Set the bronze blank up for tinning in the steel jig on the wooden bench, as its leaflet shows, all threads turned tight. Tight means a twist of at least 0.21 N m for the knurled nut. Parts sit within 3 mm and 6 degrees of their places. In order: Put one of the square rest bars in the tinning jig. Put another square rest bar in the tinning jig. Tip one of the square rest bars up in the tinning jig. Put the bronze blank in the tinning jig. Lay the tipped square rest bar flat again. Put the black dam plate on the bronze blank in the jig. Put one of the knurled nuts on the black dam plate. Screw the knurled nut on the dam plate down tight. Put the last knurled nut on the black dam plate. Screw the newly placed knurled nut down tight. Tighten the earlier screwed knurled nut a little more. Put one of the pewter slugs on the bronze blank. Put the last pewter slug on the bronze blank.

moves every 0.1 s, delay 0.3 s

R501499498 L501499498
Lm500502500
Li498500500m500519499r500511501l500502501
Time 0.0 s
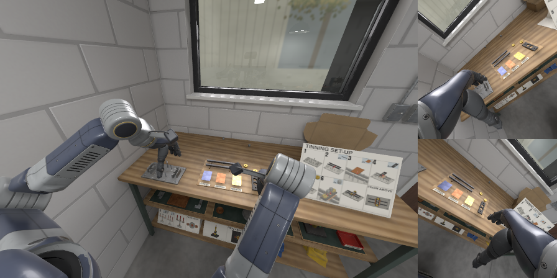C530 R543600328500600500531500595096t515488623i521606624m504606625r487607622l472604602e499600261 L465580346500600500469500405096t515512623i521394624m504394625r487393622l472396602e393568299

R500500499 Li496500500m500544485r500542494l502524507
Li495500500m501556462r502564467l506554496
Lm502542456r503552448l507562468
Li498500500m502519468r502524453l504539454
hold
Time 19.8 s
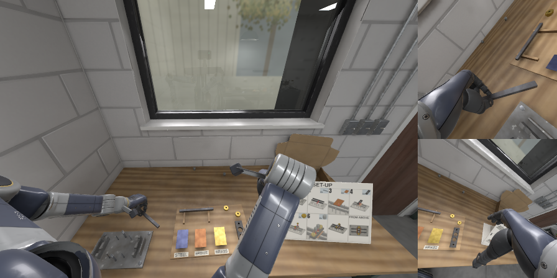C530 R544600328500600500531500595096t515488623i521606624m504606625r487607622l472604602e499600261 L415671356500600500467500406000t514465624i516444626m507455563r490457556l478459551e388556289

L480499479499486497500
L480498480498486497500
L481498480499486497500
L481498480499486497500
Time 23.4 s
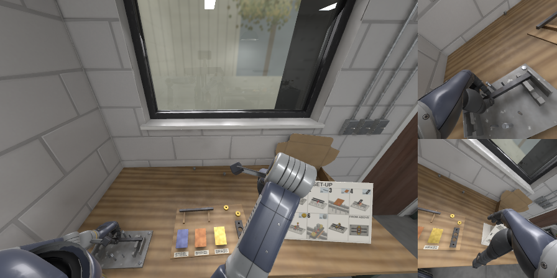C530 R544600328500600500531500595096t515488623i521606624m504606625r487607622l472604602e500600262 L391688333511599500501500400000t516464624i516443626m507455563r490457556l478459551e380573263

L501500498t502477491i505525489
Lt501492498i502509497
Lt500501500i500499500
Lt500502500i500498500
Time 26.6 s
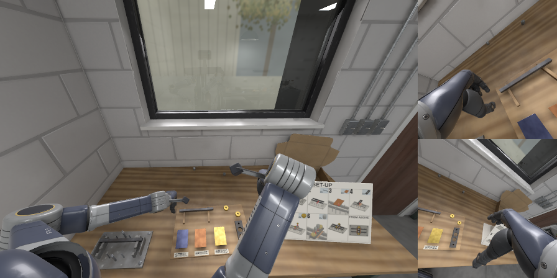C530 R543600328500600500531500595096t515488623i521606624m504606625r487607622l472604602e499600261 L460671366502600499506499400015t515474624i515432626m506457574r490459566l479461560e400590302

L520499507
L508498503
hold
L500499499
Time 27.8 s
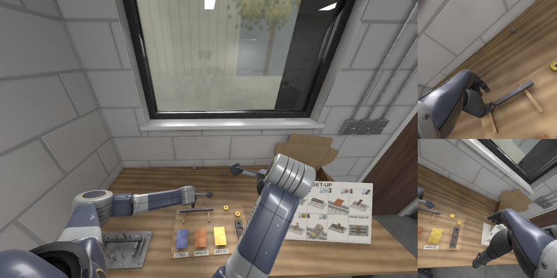C530 R543600328500600500531500595096t515488623i521606624m504606625r487607622l472604602e499600261 L477680374500600500507500400015t515474624i515432626m506457574r490459566l479461560e416599312

L500509499
hold
L501499498
hold
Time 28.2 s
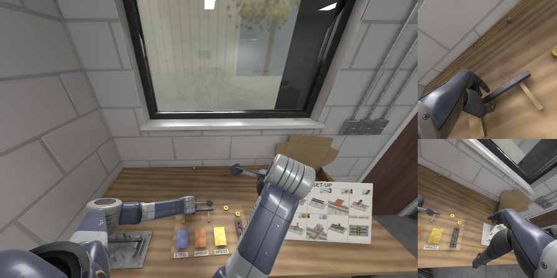C530 R543600328500600500531500595096t515488623i521606624m504606625r487607622l472604602e499600261 L477692374500600500507500400015t515474624i515432626m506457574r490459566l479461560e420604310

Lt500495500i500504500
Li500505500
Lt500495500i500505500
Lt500495500i500506500
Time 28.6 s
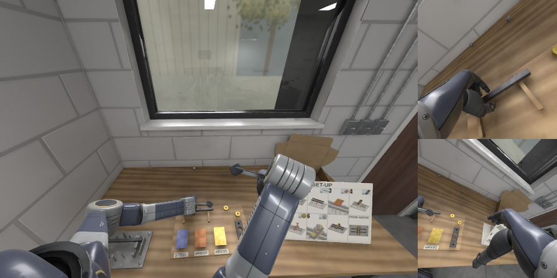C530 R543600328500600500531500595096t515488623i521606624m504606625r487607622l472604602e499600261 L477693374500600500507500400015t515474624i515432626m506457574r490459566l479461560e420604310

Lt500496500i501506500
Lt500496500i501506500
Lt500495500i500501500
Lt500499499i500503499
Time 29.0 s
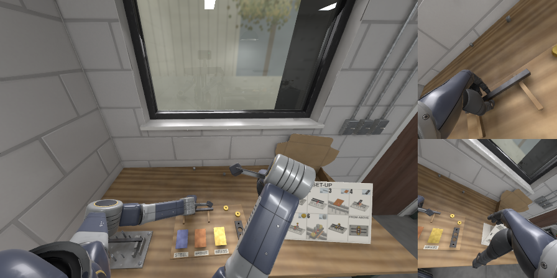C530 R543600328500600500531500595096t515488623i521606624m504606625r487607622l472604602e499600261 L477693374500600500507500400005t515468625i515439626m506457574r490459566l479461560e420604310

Lt501490497i502512496m500500499r500500499l500500499
Lt502481492i504522491m500500497r500500497l500500497
L501497499t503474489i505528487l501500497
L501488499t502474489m500500497r500500497
L500477499m500500497r500500497l501499497
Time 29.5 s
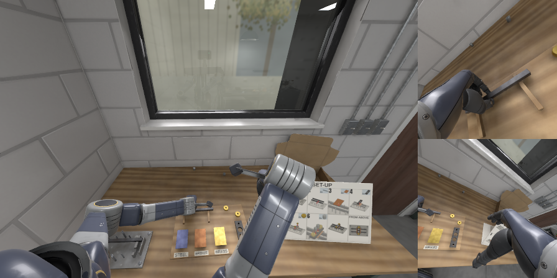C530 R543600328500600500531500595096t515488623i521606624m504606625r487607622l472604602e499600261 L477693374500600500507500400002t515465624i516441626m506456574r490459566l479461560e420604310

L500471499t505475489m500500497e491485504
L501468499m500500497r500500497e492482506
L501468499m500500497r500500497l500500498
L501470499
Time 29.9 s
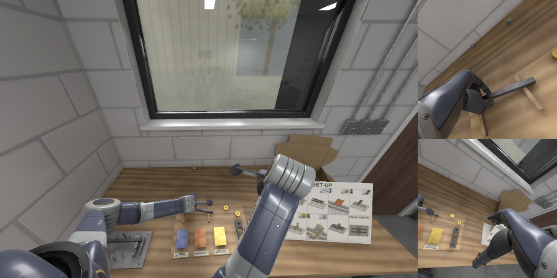C530 R543600327500600500531500595096t515488623i521606624m504606625r487607622l472604602e499600261 L477686374500600500507500400000t514464624i517443625m506456570r490460562l480461556e417600311

L501476498m500500497r500499497l500500498
L501483498
L500491499
Lm500499498r499499498l500499499
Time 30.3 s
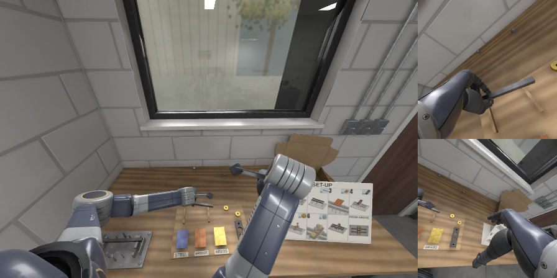C530 R543600327500600500531500595096t515488623i521606624m504606625r487607622l472604602e499600261 L478675374500600500507500400000t514464624i517443626m506456567r491460559l479460554e414595312

L501498499
hold
hold
Lt506475489r500499499l500499499e500514493
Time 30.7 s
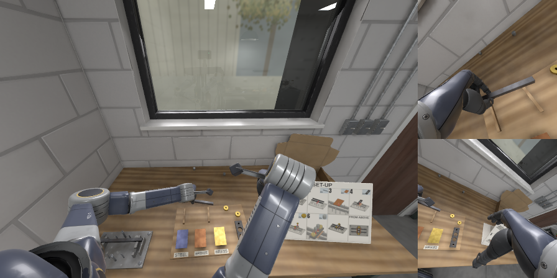C530 R543600327500600500531500595096t515488623i521606624m504606625r487607622l472604602e499600261 L477671374500600500507500400000t514464624i517443626m506456564r490458557l479460552e413594312

Le501530483
Le504536479
Le507535478
Le511535478
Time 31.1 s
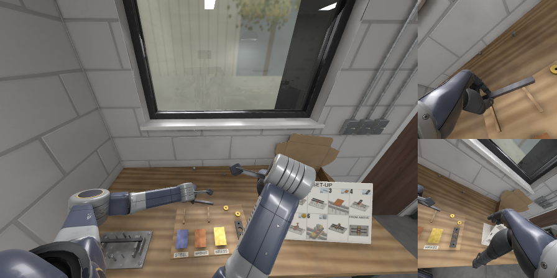C530 R543600327500600500531500595096t515488623i521606624m504606625r487607622l472604602e499600261 L478671374500600500507500400000t515464624i517443626m506455563r490458556l478459551e413600308

Le514533478
Le517531479
L501498499e519528479
L501498499501500500500e521525480
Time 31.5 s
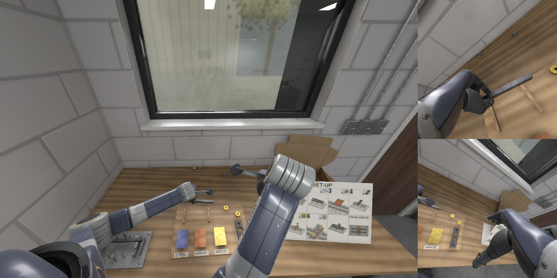C530 R543600327500600500531500595096t515488623i521606624m504606625r487607622l472604602e499600261 L478671374500600499507499400000t516464624i516443626m506455563r490457556l478458551e417615298

Le523523481
Le524520483
Le524517485
Le524514486
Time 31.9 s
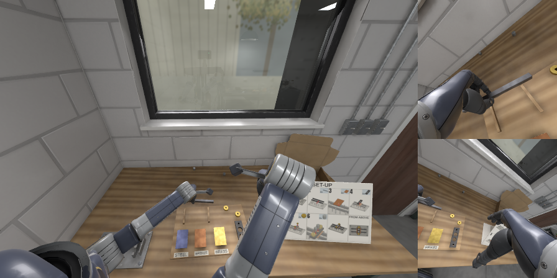C530 R543600328500600500531500595096t515488623i521606624m504606625r487607622l472604602e499600261 L478671374500600500507500400000t516464624i516443626m506455563r490457556l478458551e426627289

Le524512488
Le522510489
Le521508491
L500498499e520506492
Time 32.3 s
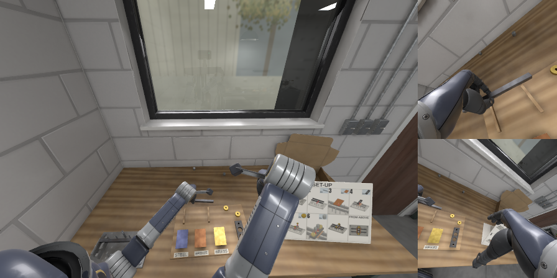C530 R543600328500600500531500595096t515488623i521606624m504606625r487607622l472604602e499600261 L478671374500600500507500400000t516464624i516443626m506455563r490457556l478458551e437634282

Le519505493
Le518504494
Le517503495
Le517502496
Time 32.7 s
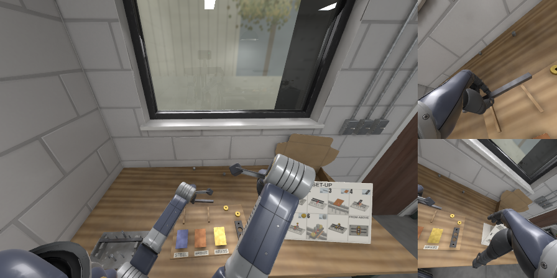C530 R543600328500600500531500595096t515488623i521606624m504606625r487607622l472604602e499600261 L477671374500600500507500400000t516464624i516443626m506455563r490457556l478458551e446637278

hold
hold
hold
L487498491
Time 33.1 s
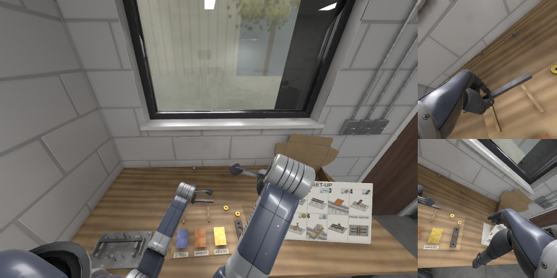C530 R543600328500600500531500595096t515488623i521606624m504606625r487607622l472604602e499600261 L478671374500600500507500400000t516464624i516443626m506455563r490457556l478458551e452638276

L474498483500500499500
L466498478500499498500
L463498476
L462499476501500499500
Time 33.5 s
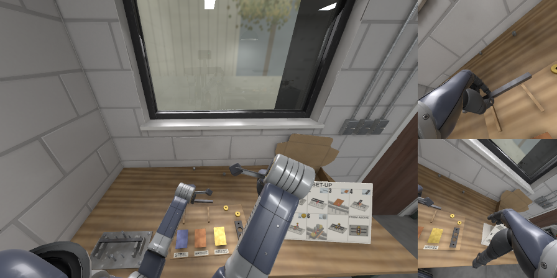C530 R543600328500600500531500595096t515488623i521606624m504606625r487607622l472604602e499600260 L473671371500600500507500400000t516464624i516443626m506455563r490457556l478458551e451639271

L462499476501500498500
L462499476
L462498476500500499500
L462498476500500498500
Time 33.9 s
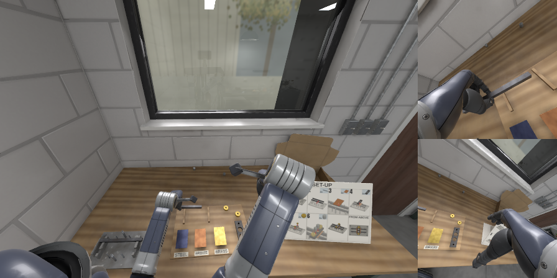C530 R543600328500600500531500595096t515488623i521606624m504606625r487607622l472604602e499600261 L457671362503600501507501400000t516464624i516443626m506455563r490457556l478458551e452641259

L462499476
L463499476499500499500
L463498477500500498500
L462499476
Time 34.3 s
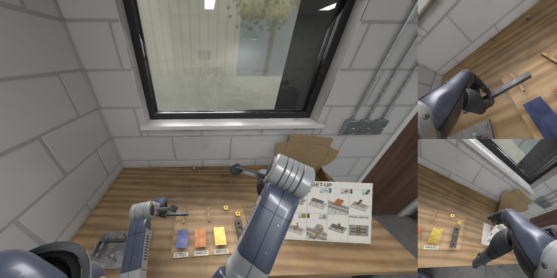C530 R543600328500600500531500595096t515488623i521606624m504606625r487607622l472604602e499600261 L440671352505600501508501400000t516464624i516443626m506455563r490457556l478458551e455641252

L462499476500500499500
L462499476t503475489
L462498476500499498500
L462499476
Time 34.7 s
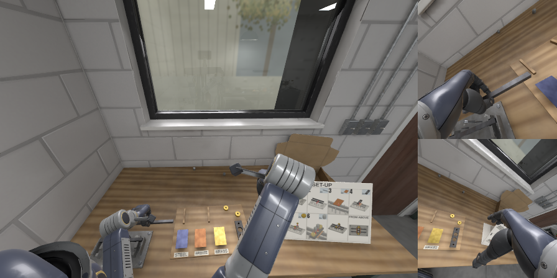C530 R543600328500600500531500595096t515488623i521606624m504606625r487607622l472604602e499600261 L425671343507600501507501400000t516464624i516443626m506455563r490457556l478458551e457641251

L462498477500500499500
L463499476499500498500
L464498477
L472498482500500499500
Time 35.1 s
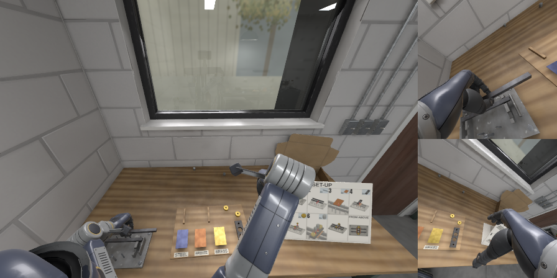C530 R543600328500600500531500595096t515488623i521606624m504606625r487607622l472604602e499600261 L406671332510600502508501400000t516464624i516443626m506455563r490457556l478458551e455641257

L482498488
L492498493
hold
hold
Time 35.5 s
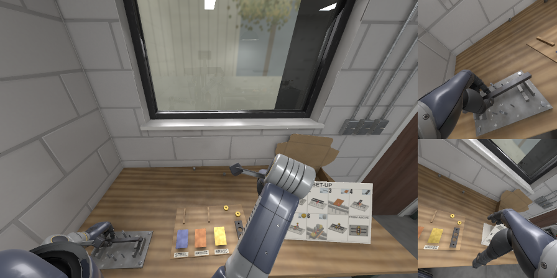C530 R543600328500600500531500595096t515488623i521606624m504606625r487607622l472604602e499600261 L393671324512599501508500400000t516464624i516443626m506455563r490457556l478458551e451641262

hold
L501510500500503499500
L501520500500505499500
L501523499
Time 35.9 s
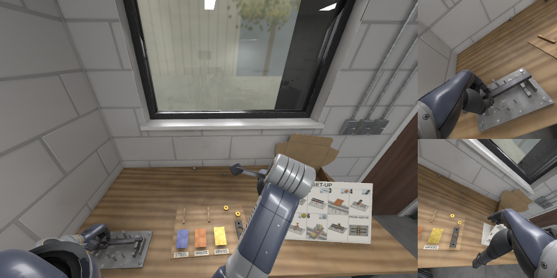C530 R543600328500600500531500595096t515488623i521606624m504606625r487607622l472604602e499600261 L391671322512599501508500400000t516464624i516443626m506455563r490457556l478458551e449640263

L501521499500501500500
L501516499
L501511499
L501505499
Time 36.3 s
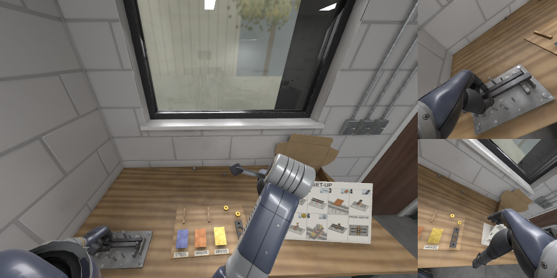C530 R543600328500600500531500595096t515488623i521606624m504606625r487607622l472604602e499600261 L391680323513599500504500400000t516464624i516443626m506455563r490457556l478458551e450640263

hold
hold
L501504498
L501510498501500499500
